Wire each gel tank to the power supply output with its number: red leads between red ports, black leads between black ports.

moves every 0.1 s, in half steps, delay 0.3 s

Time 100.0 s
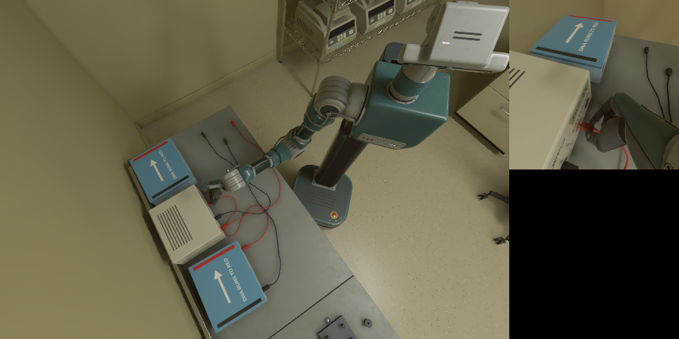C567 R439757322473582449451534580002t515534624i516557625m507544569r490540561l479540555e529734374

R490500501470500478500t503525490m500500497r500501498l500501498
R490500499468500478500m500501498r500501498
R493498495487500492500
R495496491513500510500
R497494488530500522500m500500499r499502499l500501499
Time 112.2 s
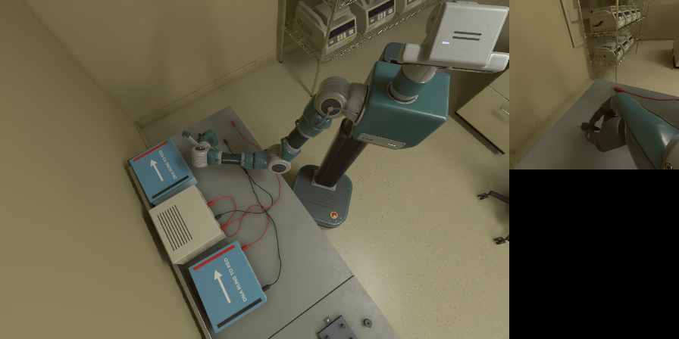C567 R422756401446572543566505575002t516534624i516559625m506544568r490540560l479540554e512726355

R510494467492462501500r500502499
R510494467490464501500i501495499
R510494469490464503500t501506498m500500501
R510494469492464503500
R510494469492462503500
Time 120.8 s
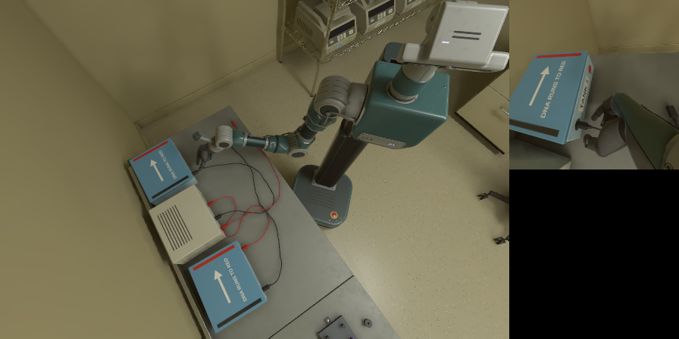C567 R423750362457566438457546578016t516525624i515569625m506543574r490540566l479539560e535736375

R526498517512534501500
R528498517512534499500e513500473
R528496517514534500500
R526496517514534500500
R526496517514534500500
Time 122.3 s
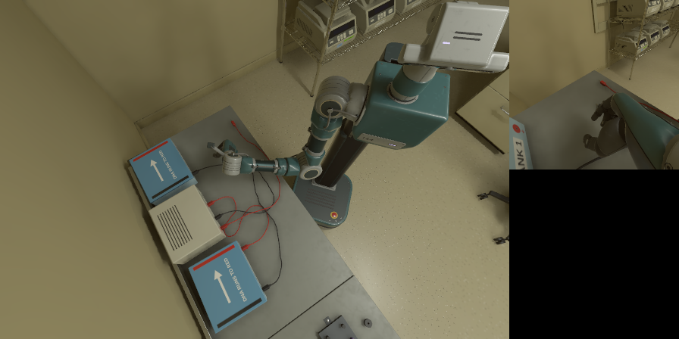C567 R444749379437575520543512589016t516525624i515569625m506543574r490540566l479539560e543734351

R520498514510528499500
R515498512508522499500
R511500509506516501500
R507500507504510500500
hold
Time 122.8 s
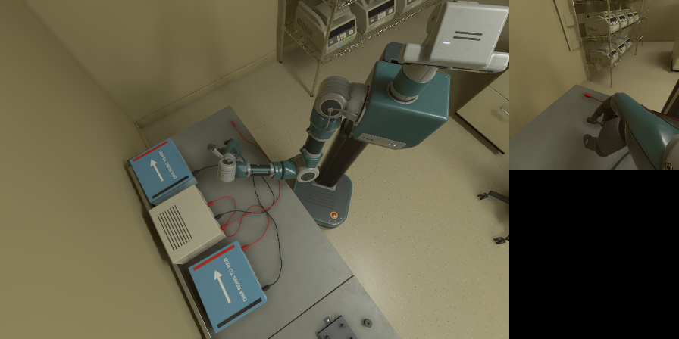C567 R450748384447571546567502574016t516525624i515569625m506543574r490540566l479539560e539733348

hold
hold
R507524527500498500500
R512550554500496500500
R513560558500496500500
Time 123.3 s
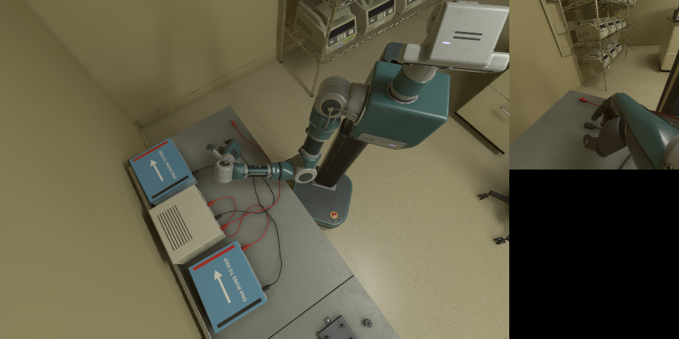C567 R451748385451570552573500568016t516525624i515569625m506543574r490540566l479539560e537732347

R511556546
R507548525498498500500
R503538508
R502526500
R502516500
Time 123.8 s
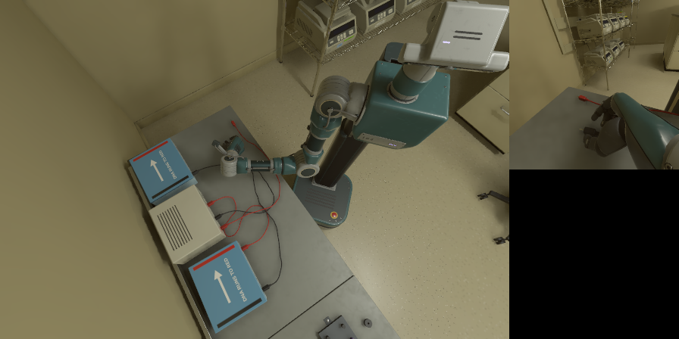C567 R453761397450570551571500570016t516525624i515569625m506543574r490540566l479539560e541735353

R502508500
R502504500500500500500
Rt499504499i500496499m500500499r500500499l500500499
Rt499508498i500492498m500500497r500500497l500500497
Rt499510498i500490498l501500497
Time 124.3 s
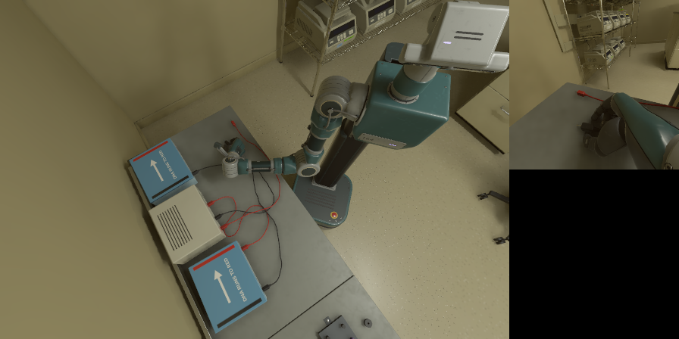C567 R453766397449570551571500570016t516525624i516569625m506543574r490540566l479539560e542735354

R500500498t500511498i501490498m500500497r500500497
R498496496t500509498i501492498m500500497r500500497l501501497
Rt500507498i501493498m500500497
Rt499502500i500497500m500500497r500500497
Rt499498501i499500501m500500497r499500497l500500498
Rt499500501m500500497r499501498l500500498
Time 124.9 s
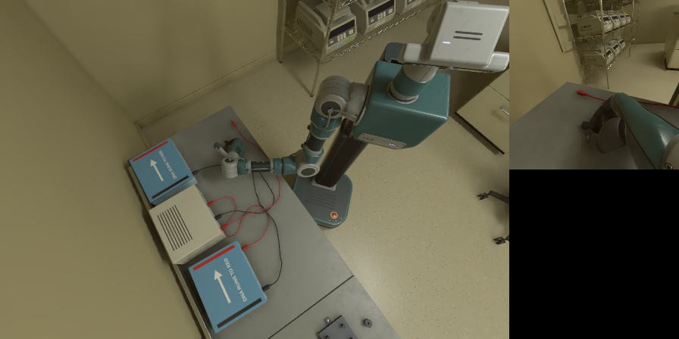C567 R453766396450570551571500570002t517534622i517560623m506543570r491540562l479539556e541735354

Rt500502500i500498500m500501498
Rt500503500r500502499l500501499
Rt500503499i500497499
Rt500503499
Ri500496499
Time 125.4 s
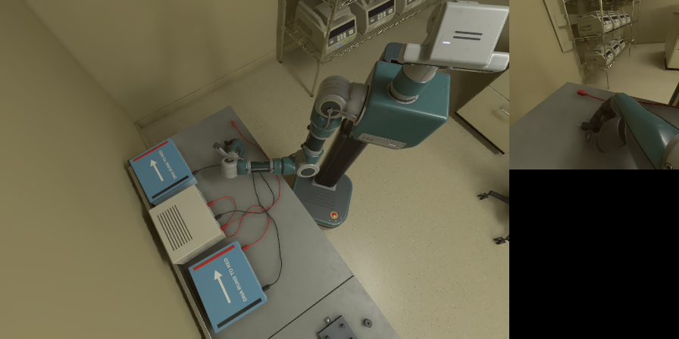C567 R453766396450570551571500570003t516533623i516561624m506544566r490541558l479540553e541735354

R502496500
R502484500
R502470498500498500500
R500458486498488502500e509502505
R497454471494478501500e518506518
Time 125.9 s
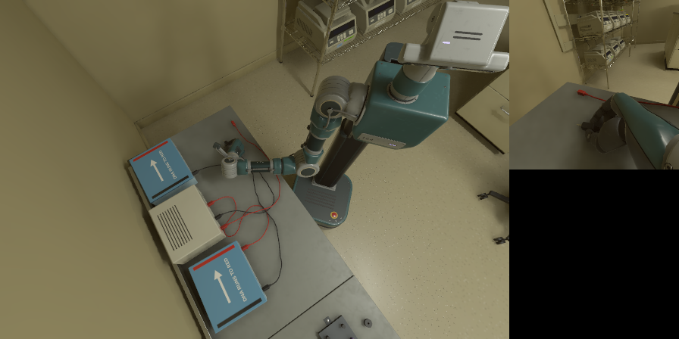C567 R453766396450570551571500570003t516534623i516560624m506544565r490542557l479541552e541735354

R499466460492470501500e522508533
R497484455490466501500e525508541
R495494453490464501500e521508547
R494494451490464501500e516506550
R494494451490464501500t501504499e512504552
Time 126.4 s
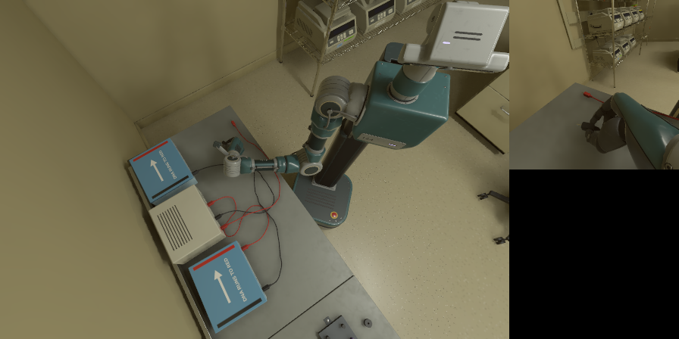C567 R452757390443571541561503580003t516534623i516560624m506544565r490542557l479541552e545736357

R493494453490464501500e508502553
R495494453490464501500e504500553
R494494451488464501500e505500541
R494494451488464501500t500503500m500500499e505500529
R493492453490464503500e500498536
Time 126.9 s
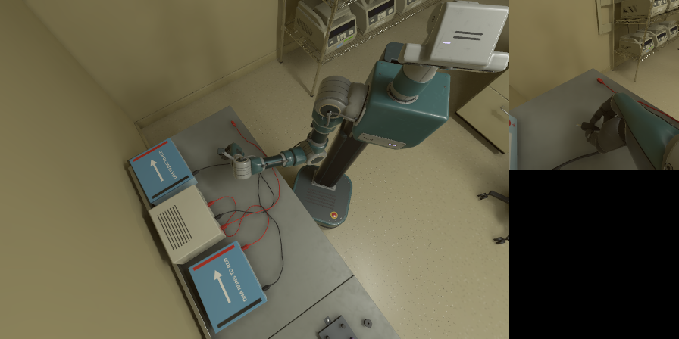C567 R449755376433573514532511594003t516534623i516560624m506544565r490542557l479541552e550737370

R491492453490464503500e488494551
R491494453490464501500t501505499i501496499e479492560
R491494453490464501500t501506498i501494498e473490561
R491494453488464501500t501508498i501493498m500501499r500501499l500500499e469486561
R491494453488464501500t501508497i501491497e465482560
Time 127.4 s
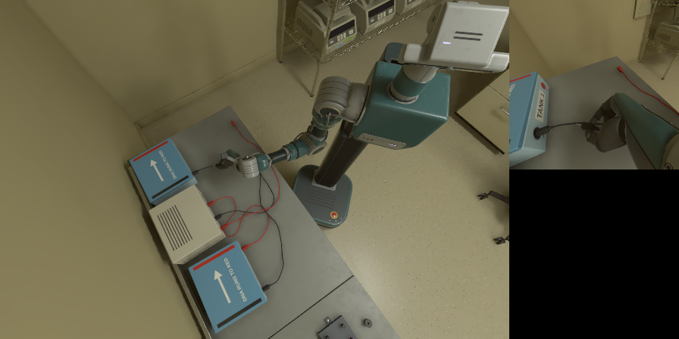C567 R446753362432572484499521598003t516534624i516560624m506544564r490542557l479541552e550737381

R491496453490464501500t501510497i501490497l500501499e461480558
R490498450490464501500t501511496i502489496e467482542
R487504452490466501500r499500499e475486527
R486520460492474501500i502489496m500500499e483492512
R485532470494484499500e486498502
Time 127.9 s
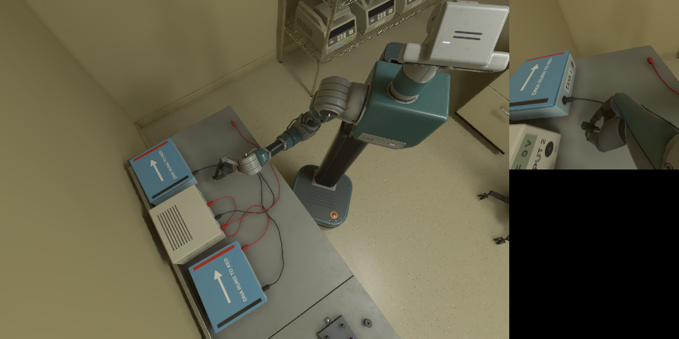C567 R443752347442569457468529590002t516535623i516559624m506545563r490543557l478541551e542733397

R488524483498492500500
R493508493
R496498498t501509497i501491497
Rt501505499i501495499
R500498500t500503499i500497499m500500501
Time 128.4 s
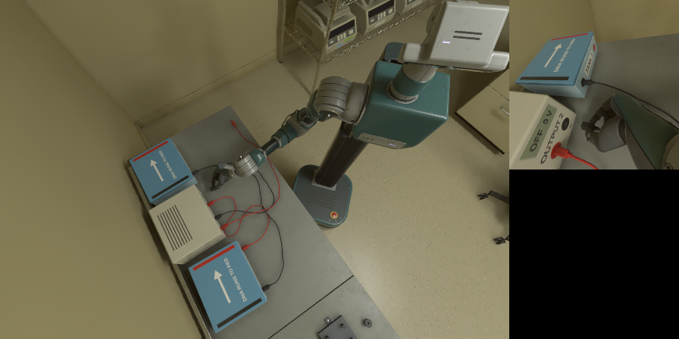C567 R440757337452566442451534580002t516535623i516559624m506545562r489543556l478542551e537731400

Rm500500502r500500501l501499501
Ri500496499
Rt501504499
R500500498
R493500491500500498500
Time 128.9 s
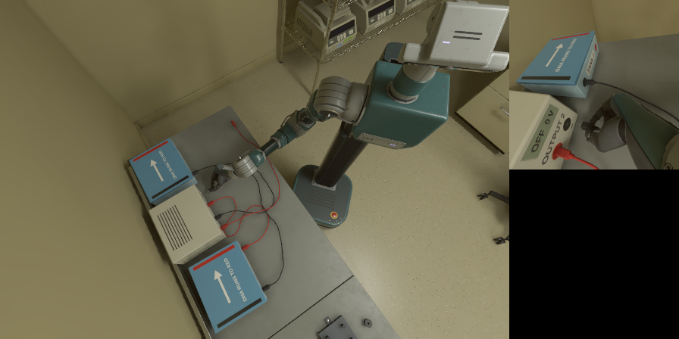C567 R439757337452566442450534580003t516535623i516560625m506545563r489543556l478542551e536731399

R486500484503500494500
R484500482
R486498484502502496500
R491498491
R494498495
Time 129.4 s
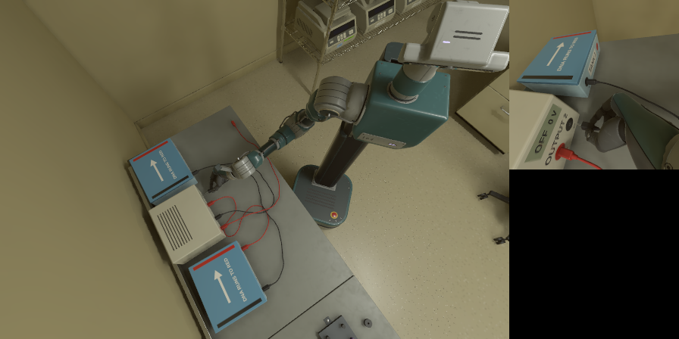C567 R437757335453567442451535580003t517535623i516560625m506545564r490543557l479541552e534731397

R496500498
R496498496
R496498496i501494498m500499501r500500501
Ri501495499
hold
